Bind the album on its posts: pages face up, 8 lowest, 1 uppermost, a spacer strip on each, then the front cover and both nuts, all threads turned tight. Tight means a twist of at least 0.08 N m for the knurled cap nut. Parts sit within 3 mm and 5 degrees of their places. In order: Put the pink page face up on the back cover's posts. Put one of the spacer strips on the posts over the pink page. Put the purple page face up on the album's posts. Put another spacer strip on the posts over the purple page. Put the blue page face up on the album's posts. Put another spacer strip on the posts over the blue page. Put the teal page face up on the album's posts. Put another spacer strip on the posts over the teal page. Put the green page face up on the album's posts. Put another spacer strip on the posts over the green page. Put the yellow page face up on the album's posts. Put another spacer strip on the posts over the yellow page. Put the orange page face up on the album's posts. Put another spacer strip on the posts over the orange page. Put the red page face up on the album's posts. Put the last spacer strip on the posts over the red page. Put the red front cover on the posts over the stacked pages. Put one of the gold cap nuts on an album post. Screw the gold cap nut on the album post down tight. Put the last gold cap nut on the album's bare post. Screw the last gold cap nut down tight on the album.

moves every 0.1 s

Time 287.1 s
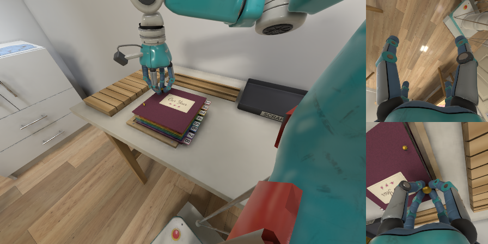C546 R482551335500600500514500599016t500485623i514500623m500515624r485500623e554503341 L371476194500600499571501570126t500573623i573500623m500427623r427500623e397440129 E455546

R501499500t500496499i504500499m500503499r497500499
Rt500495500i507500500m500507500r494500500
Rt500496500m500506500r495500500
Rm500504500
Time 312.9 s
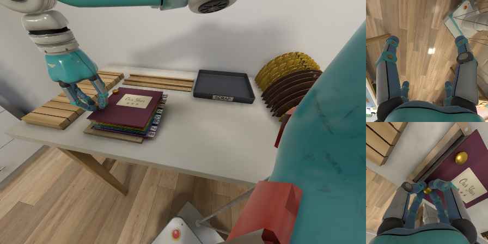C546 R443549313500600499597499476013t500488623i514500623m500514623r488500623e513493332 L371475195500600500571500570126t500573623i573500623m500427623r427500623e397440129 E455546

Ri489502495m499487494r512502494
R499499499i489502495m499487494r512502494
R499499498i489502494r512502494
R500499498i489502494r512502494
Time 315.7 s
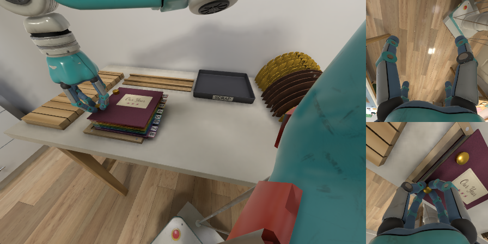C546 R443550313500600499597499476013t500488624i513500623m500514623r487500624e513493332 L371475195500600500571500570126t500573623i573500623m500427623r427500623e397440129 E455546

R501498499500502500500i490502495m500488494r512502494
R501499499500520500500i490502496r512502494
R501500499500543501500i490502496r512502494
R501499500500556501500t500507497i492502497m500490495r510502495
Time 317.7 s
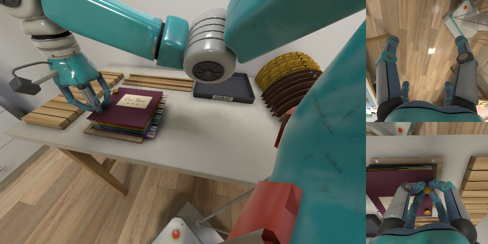C546 R443551313500600500456500590013t500488623i513500623m500514623r487500623e513518313 L371475195500600500571501570126t500573623i573500623m500427623r427500623e397440129 E455546

R500498499500559501500i491501496m500489495r511501495
R500498499500559501500i491501495r511501494
R500498499500559500500i491501495r511501494e496504488
R500498499500559500500i491501495r510501494e498500498
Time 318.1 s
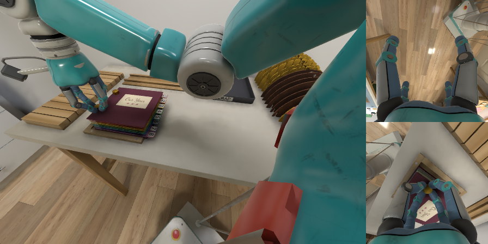C546 R443551313500600500542500591013t500489623i514500623m500515623r488500623e511522305 L371475195500600500571500570126t500573623i573500623m500427623r427500623e397440129 E455546

R500498500500558500500i490501495r510501495e500499501
R500498500500540500500i490501495r510501495
R501498499500516500500i490501495r510501495
R501498499i490502495r510502495
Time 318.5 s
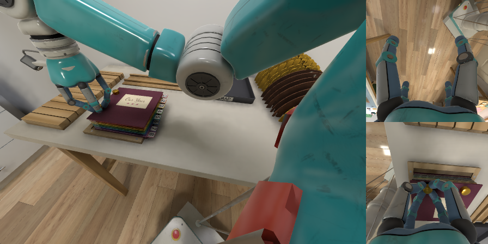C546 R443551313501600499579500562013t500489623i514500623m500514623r488500623e511522304 L371475195500600500571500570126t500573623i573500623m500427623r427500623e397440129 E455546

Ri490502495r510502495
Rt500506497i492501496m500490495r508501496
R501498499501499501500t500503499i496501499m500496499r504501499
R501498500500497501500t500499500i501500500m500501500r499500500
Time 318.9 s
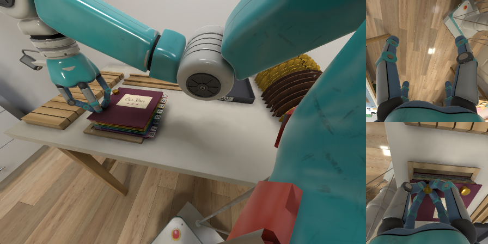C546 R443551313500600500578500562013t500488623i514500623m500515623r488500623e511522304 L371475195500600500571500570126t500573623i573500623m500427623r427500623e397440129 E455546

R501497500500479500500t500498500i502500500m500502500r498500500e503496511
R501497500500457500500t500497499i503500499m500503499r497500499e505490522
R500498500500446500500t500496499i504500499m500504499r496500499e508478537
R501499500500444500500t500494500i504500500m500505500r495500500e508471541
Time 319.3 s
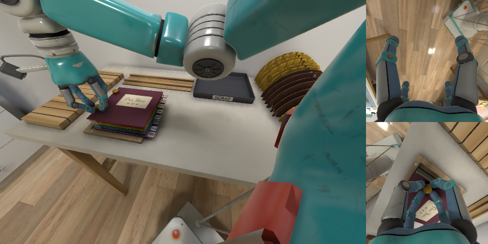C546 R443550313499600500525500597021t500484623i518500622m500518623r484500623e513517314 L371475195500600500571500570126t500573623i573500623m500427623r427500623e397440129 E455546

R502499500500444500500t500496500i502500500m500503500
R501499499500443500500m500500501r498500500
R500498499500443499500m500499500
R501498500500443499500i500500501
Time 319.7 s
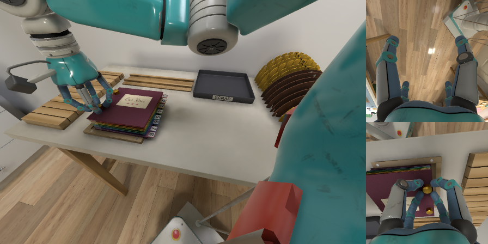C546 R443550313500600500443500582026t500481623i519500623m500520623r481500623e514509323 L371475195500600500571500570126t500573623i573500623m500427623r427500623e397440129 E455546

R501499500500443500500
R500499500500443500500e500485511
R500499500500444500500
R500498500500444500500
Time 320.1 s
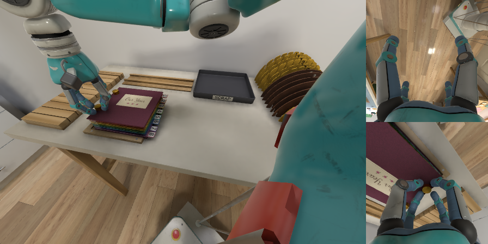C546 R443550313499600500401499511025t500481623i519500624m500520623r481500623e514502328 L371475195500600500571500570126t500573623i573500623m500427623r427500623e397440129 E455546

R501498500500443500500
R501499500501443500500
R501499500501443500500
R500498499500443500500
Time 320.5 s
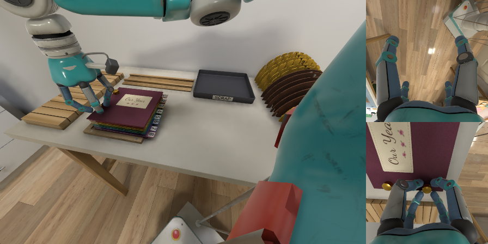C546 R443550313499600500427499431025t500481623i519500624m500520623r481500623e514498331 L371475195500600500571501570126t500573623i573500623m500427623r427500623e397440129 E455546

R500498500500443500500
R501499500501443499500
R501499499501443500500
R500498499500443500500
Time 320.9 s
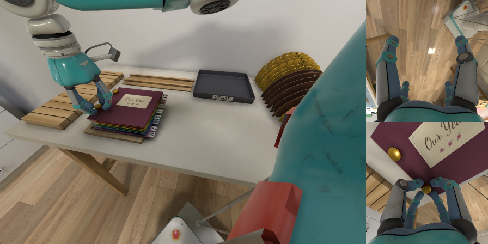C546 R444550313499600500505500400025t500481623i519500624m500520623r481500623e514493332 L371475195500600500571500570126t500573623i573500623m500427623r427500623e397440129 E455546

R500498500500443500500
R501499500500443500500
R501499500501443500500
R500498500501445500500
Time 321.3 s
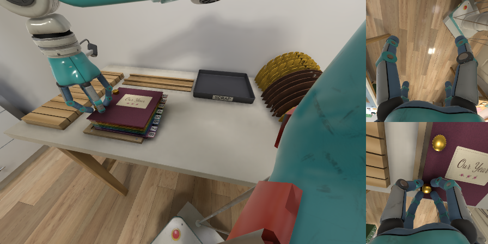C546 R443550313499600500579500438025t500481623i519500624m500520623r481500623e513489333 L371475195500600500571501570126t500573623i573500623m500427623r427500623e397440129 E455546

R501498499500462500500
R501499499500485500500
R500499499500497500500
hold
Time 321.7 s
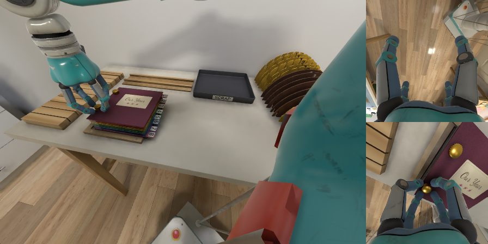C546 R443550313500600500591500459025t500481623i519500624m500520623r481500623e513488334 L371475195500600500571501570126t500573623i573500623m500427623r427500623e397440129 E455546

Rt500502500i497500499m500498500r502500500
R501498500t500505500i494500499m500495500r505500500
Ri494500500
Rt500505500m500495500r505500500
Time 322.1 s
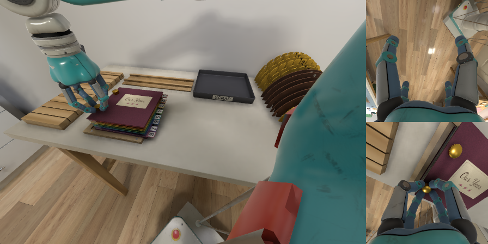C546 R443550313499600500591500458018t500485623i515500623m500516623r485500623e513488334 L371475195500600500571501570126t500573623i573500623m500427623r427500623e397440129 E455546

Rt500501500i495500500m500495500r505500500
Rt500499500i500500499m500495500r501500500
Rt500502499i497500499m500498499r503500499
Rt500507497i492500496m500494496r508500496
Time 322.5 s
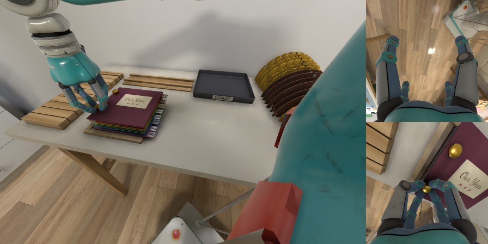C546 R443550313499600500591500458016t500485623i514500624m500514624r485500624e513488334 L371475195500600500571501570126t500573623i573500623m500427623r427500623e397440129 E455546

Rt500509496i488500494m500491494r511500494
Rr511500494
hold
Ri490500495m500491496
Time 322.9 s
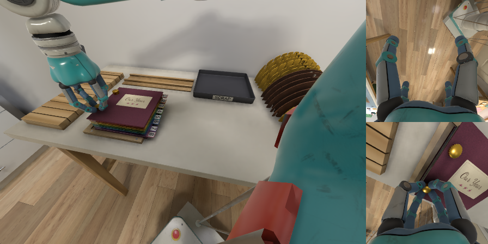C546 R443550313499600500591500458014t500486623i513500623m500513622r486500623e513488334 L371475195500600500571501570126t500573623i573500623m500427623r427500623e397440129 E455546

hold
R501498499500502500500
R501498499500519500500
R501499499500541500500
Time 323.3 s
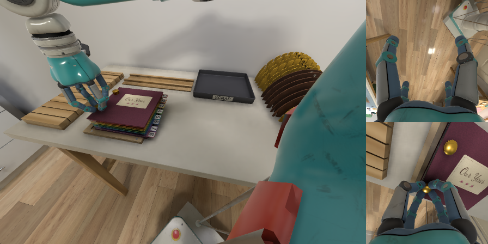C546 R443550313500600500580500440013t500486623i513500623m500513623r486500623e513489334 L371475195500600500571500570126t500573623i573500623m500427623r427500623e397440129 E455546

R501499499500554500500
R501499499500557500500
R500499499500557500500
R500498499500557500500
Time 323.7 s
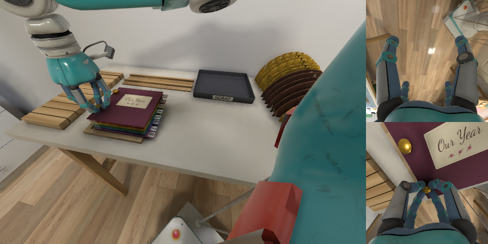C546 R443550313500600500508500400013t500486623i513500623m500513623r487500623e513493332 L371475195500600500571501570126t500573623i573500623m500427623r427500623e397440129 E455546

R501498499500557501500
R501499499500557501500
R500499499499557500500
R500498499499557500500
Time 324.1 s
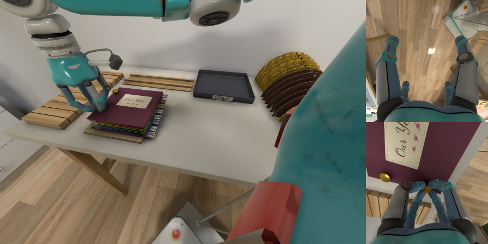C546 R443550313500600500438500422013t500486623i513500623m500513623r486500623e514498330 L371475195500600500571501570126t500573623i573500623m500427623r427500623e397440129 E455546

R500498499500557501500
R500499499500557501500
R500499499500557500500
R500499499500557500500
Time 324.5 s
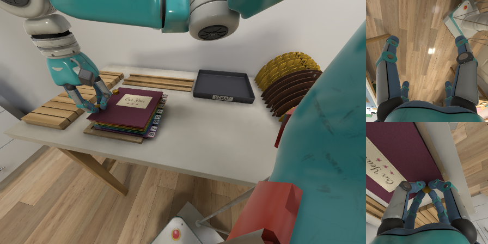C546 R443550313500600500400500507013t500486623i513500623m500513623r486500623e514503327 L371475195500600500571501570126t500573623i573500623m500427623r427500623e397440129 E455546

R500498499500557500500
R501498499500557501500
R501499499500557501500e501511492
R500499499499557500500
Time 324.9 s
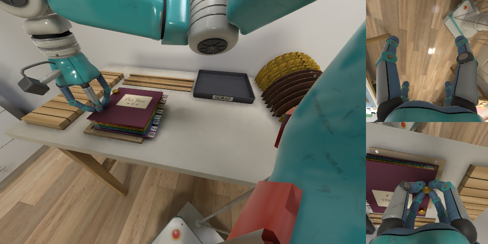C546 R443551313500600500440500580013t500487623i513500623m500513623r486500623e515508323 L371475195500600500571500570126t500573623i573500623m500427623r427500623e397440129 E455546

R500498499499557500500
R501498499500557501500e500506495
R501499499500557500500e501501500
R501499499500557500500e500501499
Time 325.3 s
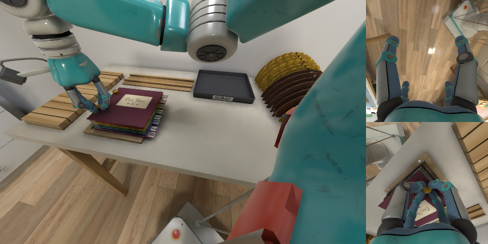C546 R443551313500600499522501598013t500487623i513500623m500513623r487500623e514511321 L371476195500600500571501570126t500573623i573500623m500427623r427500623e397440129 E455546

R501498499500557500500e500501500
R501498499500556500500
R501498499500538500500
R501498499500515500500
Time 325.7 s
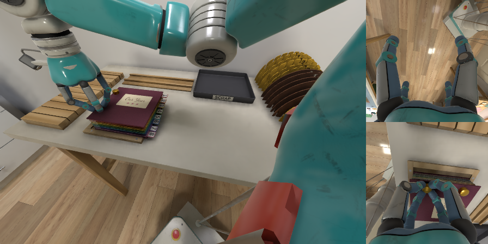C546 R443550313500600499577501564013t500487623i513500623m500513623r487500623e514513319 L371475195500600500571501570126t500573623i573500623m500427623r427500623e397440129 E455546

hold
hold
Rt500504498i494499497m500494497r506499497
R501498499500494500500t500501500i499500500m500499500r501500500
R501498499501473500500t500499500i501500500m500501500r499500500e502492509
